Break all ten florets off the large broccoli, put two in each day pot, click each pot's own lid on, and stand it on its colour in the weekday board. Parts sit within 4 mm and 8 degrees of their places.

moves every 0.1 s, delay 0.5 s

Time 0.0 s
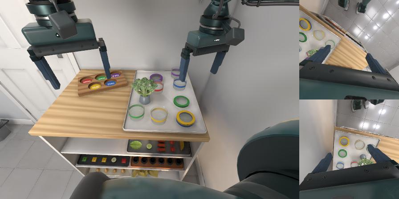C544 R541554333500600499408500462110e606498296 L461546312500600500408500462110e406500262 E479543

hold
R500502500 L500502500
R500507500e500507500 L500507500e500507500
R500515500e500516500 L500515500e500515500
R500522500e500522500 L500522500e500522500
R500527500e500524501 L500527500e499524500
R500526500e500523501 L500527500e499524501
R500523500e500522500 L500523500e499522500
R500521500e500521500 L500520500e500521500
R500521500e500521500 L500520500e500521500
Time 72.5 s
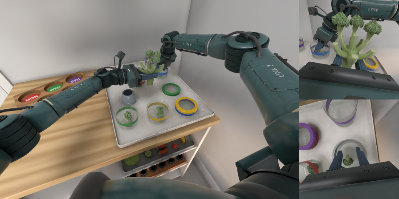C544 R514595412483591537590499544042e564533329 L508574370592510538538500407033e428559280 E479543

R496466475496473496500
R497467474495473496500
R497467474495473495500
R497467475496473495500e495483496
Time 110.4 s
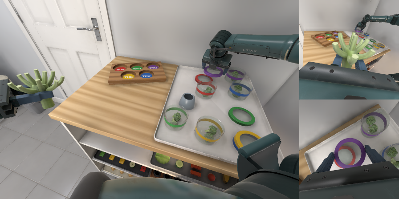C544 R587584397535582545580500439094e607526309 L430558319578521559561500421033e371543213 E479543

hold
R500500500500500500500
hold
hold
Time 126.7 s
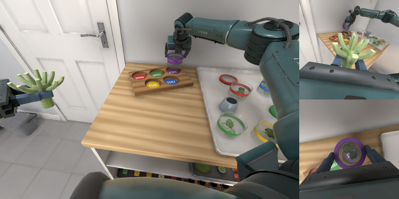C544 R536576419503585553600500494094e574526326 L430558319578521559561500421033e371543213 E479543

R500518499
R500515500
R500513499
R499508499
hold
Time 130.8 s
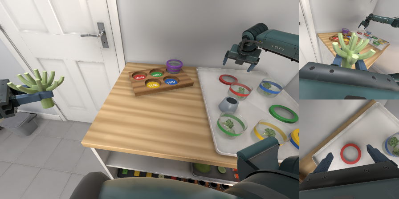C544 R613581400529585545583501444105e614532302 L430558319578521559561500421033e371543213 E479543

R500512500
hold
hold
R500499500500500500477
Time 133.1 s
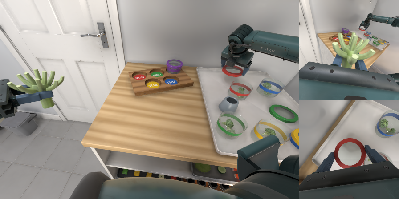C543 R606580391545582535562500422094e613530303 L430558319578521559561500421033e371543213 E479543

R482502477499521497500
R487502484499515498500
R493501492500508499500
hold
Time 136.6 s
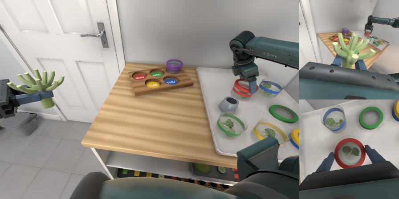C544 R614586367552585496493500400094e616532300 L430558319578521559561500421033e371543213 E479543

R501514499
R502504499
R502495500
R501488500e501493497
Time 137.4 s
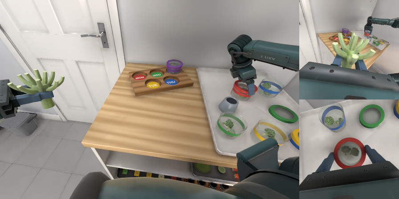C543 R614589367553584496493500400094e616533301 L430558319578521560561500421033e372543213 E479543

hold
hold
hold
R499485500500499500500
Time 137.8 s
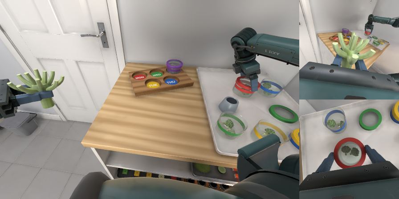C543 R614584367552585496493500400094e616531300 L430558319578521559561500421033e371543213 E479543

R494473502500497500500
R475474508500490500500
R456485516500482500500
R445494520500477500500
R442499520500476500500e482490518
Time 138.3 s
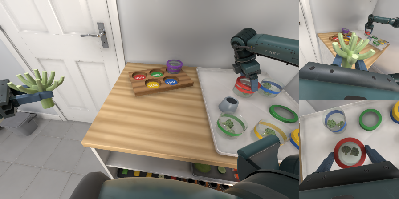C544 R614583366553585496493499400094e616532300 L430558319578521559561500421033e371543213 E479543

R442501519500475500500e480488518
R441500519500475501500
R441500519500476501500
R441501519501476501500
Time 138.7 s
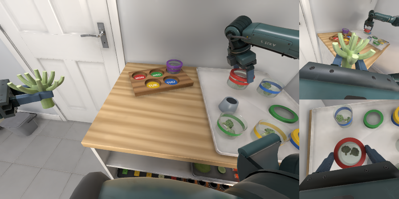C544 R602574371552585506511500401094e613529302 L430558319578521559561500421033e371543213 E479543

R441501519501475500500
R441501519500475500500
R440500519500475501500
R440501518500476501500e470494515
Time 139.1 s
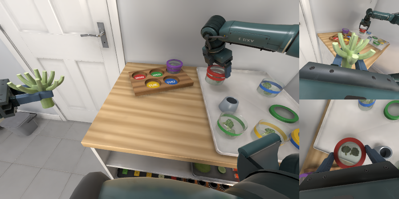C544 R578574378547585523545499411094e605525310 L430558319578521559561500421033e371543213 E479543

R440500518501476501500
R440500518501476500500
R441501518501475500500
R440501518501475501500
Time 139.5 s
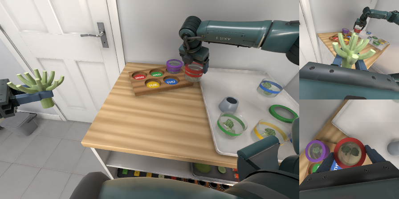C544 R556575385538585537570499429094e594523318 L430558319578521559561500421033e371543213 E479543

R440500517501475501500
R440500517500476501500
R442500517500476500500
R446500515501478500500
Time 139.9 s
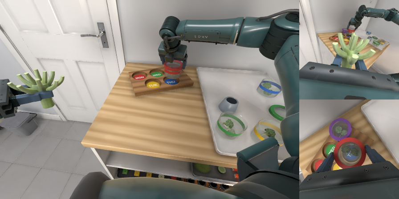C543 R531575392523585547590499457094e580521324 L430558319578521560561500421033e371543213 E479543

R457500512501482501500
R470500508501488501500
R485499505501494501500
hold
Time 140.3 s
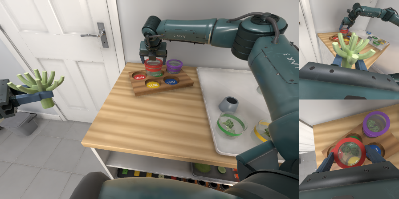C544 R503576399502585552600500495094e566523328 L430558319578521560561500421033e371543213 E479543

hold
hold
hold
hold
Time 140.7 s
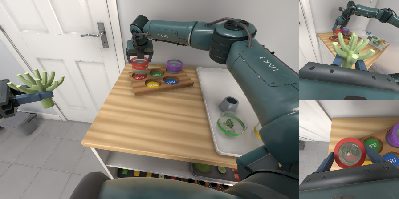C544 R486576403490585552598500518094e552527329 L430558319578521559561500421033e371543213 E479543

R501510499500499499500
R501519498
R501522498
R501518499
R501516500
R500513500
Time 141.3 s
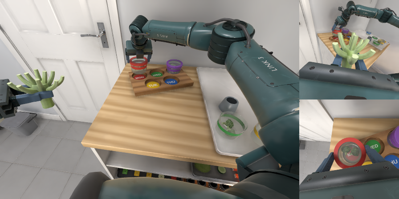C544 R486576403489585552598501519094e551527329 L430558319578521559561500421033e371543213 E479543

R499507500
R500503500
hold
hold
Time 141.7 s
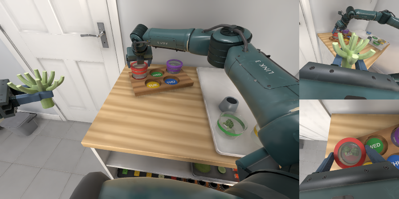C544 R486583403490585552598500520094e552530329 L430558319578521559561500421033e371543213 E479543

R500501500500500500510
R500501500500500500507
R500500500
hold
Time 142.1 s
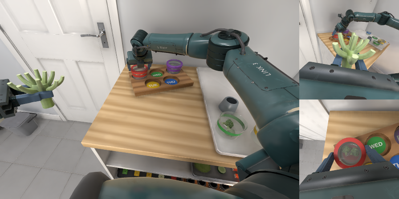C543 R486587403490585552598500520094e552532330 L430558319578521559561500421033e371543213 E479543

R500492500
R500481500
R504469494500499500500e509480498
R511463484500496500500
R519462474500493500500
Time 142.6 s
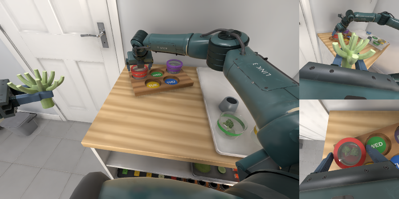C544 R486587403490585552598500520101e552532330 L430558319578521559561500421033e371543213 E479543

R523465468499491500500
R525468465499490500504
R525469464500490500500
R525469463500490500500
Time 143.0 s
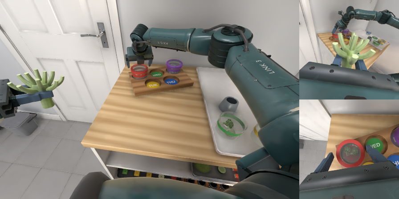C544 R486580402489585552598500520101e553528329 L430558319578521559561500421033e371543213 E479543

R525469463499490500500
R525469464499490500500
R525469464500490500500
R525470464500490500500
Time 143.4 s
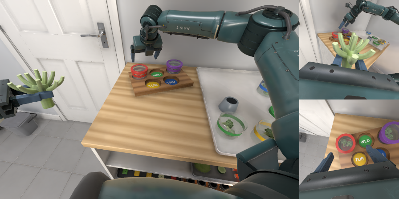C544 R494567392484585551595500530101e571520326 L430558319578521559561500421033e371543213 E479543

R524471466499490500500e529496479
R521476471499492500500
R515482478499494500500
R509489487499496500500
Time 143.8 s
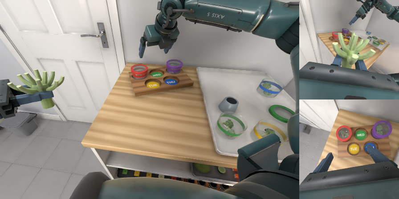C544 R506553375476585547590500545105e588517319 L430558319578521559561500421033e371543213 E479543

R504495495
hold
hold
hold
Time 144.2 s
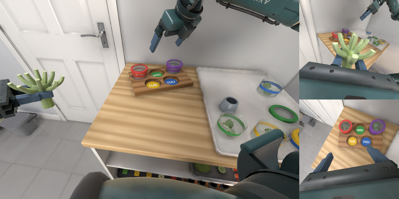C543 R516542361470585544583500556105e600516311 L430558319578521559561500421033e371543213 E479543

hold
hold
hold
B500499499
B500499498
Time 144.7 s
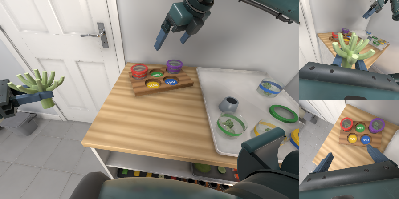C544 R519539358469585542581500559105e603516309 L430558319578521559561500421033e371543213 E479543

B500499497
B500500497
B500500496
B500499496
B500499495
B500499494
B500499494
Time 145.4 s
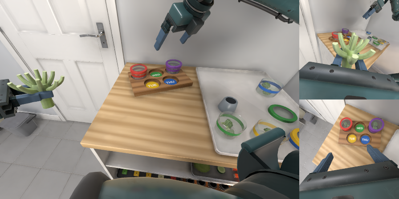C544 R519539358469585542581500559105e603516309 L430558319578521559561500421033e371543213 E479543

B500499494
B500499493
B500498492
B500498492
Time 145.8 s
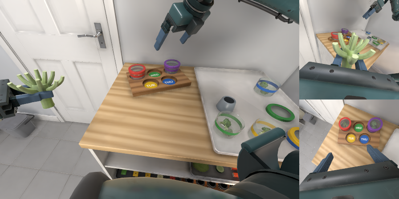C543 R519539358469585542581500559105e603516309 L430558319578521559561500421033e371543213 E479543

B499498492
B499499492
B500499491
B500499491
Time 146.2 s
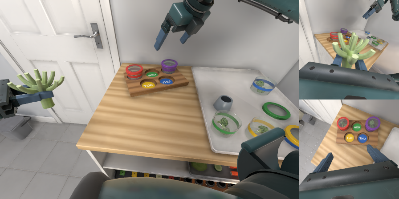C544 R519539358469585542581500559105e603516309 L430558319578521559561500421033e371543213 E479543

B500498491
B500498491
B500498490
B500498490
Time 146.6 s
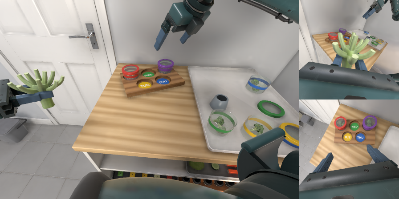C544 R519539358469585542581500559105e603516309 L430558319578521559561500421033e371543213 E479543

B500498491
B500498491
B500498491
B500498491
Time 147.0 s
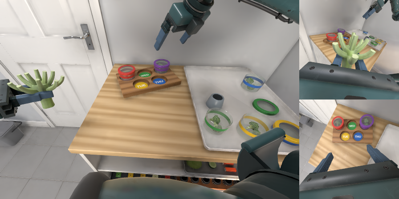C543 R519539358469585542581500559105e603516309 L430558319578521559561500421033e371543213 E479543

B500499491
B500499491
B500499492
B500498492
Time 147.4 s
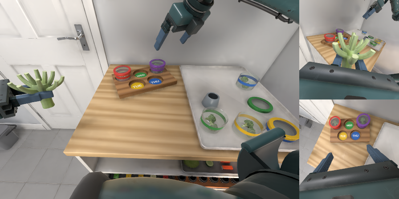C544 R519539358469585542581500559105e603516309 L430558319578521559561500421033e371543213 E479543

B500498492
B500498493
B500499494
B500499494
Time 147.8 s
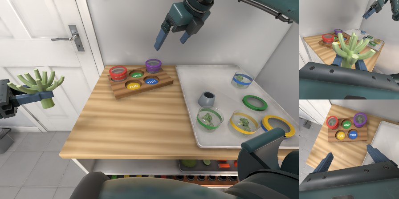C544 R519539358469585542581501559105e603516309 L430558319578521559561500421033e371543213 E479543

B500499494
B500499494
B499499495
B499499496
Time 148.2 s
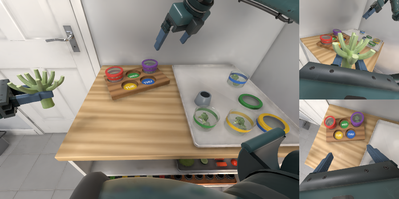C544 R519539358469585542581501559105e603516309 L430558319578521559561500421033e371543213 E479543

B500500497
B501500497
hold
B500499499
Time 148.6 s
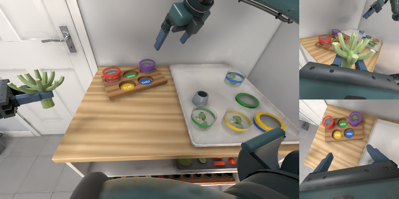C544 R519539358469585542581501559105e603516309 L430558319578521559561500421033e371543213 E479543

hold
B499500497
B500499491
B500496480
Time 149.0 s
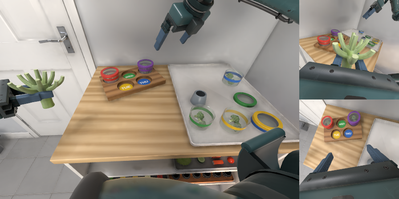C543 R519539358469585542581501559105e603516309 L430558319578521559561500421033e371543213 E479543

B500494469
B499492458
B499490448
B499488439
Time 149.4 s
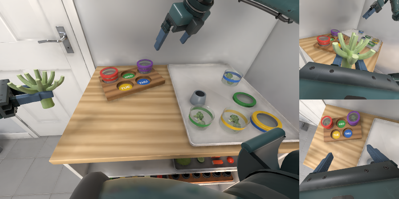C544 R519539358469585542581500559105e603516309 L430558319578521559561500421033e371543213 E479543

B499487432
B498486426
B498486422
B498485419
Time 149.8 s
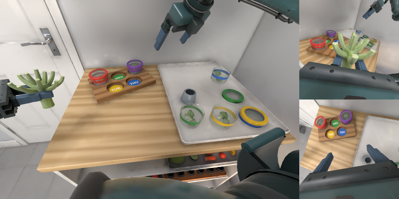C544 R519539358469585542581500559105e603516309 L430558319578521559561500421033e371543213 E479543

B498485417
B498484417
B498485418
B498485422
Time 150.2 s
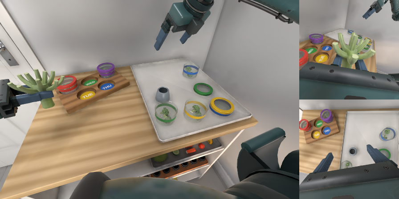C544 R519539358469585542581500559105e603516309 L430558319578521559561500421033e372543213 E479543

B498487427
B498488434
B499489442
B499490450
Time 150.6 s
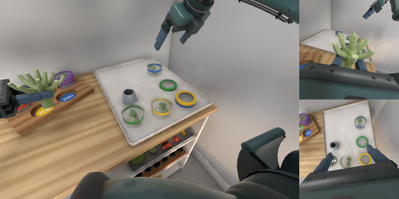C544 R519539358469585542581501559105e603516309 L430558319578521559561500420033e371543213 E479543

B500492459
B500495470
B500497482
hold
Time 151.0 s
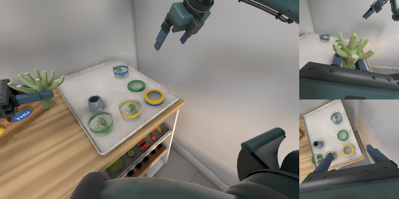C544 R519539358469585542581501559105e603516309 L430558319578521559561500421033e371543213 E479543

hold
hold
hold
hold
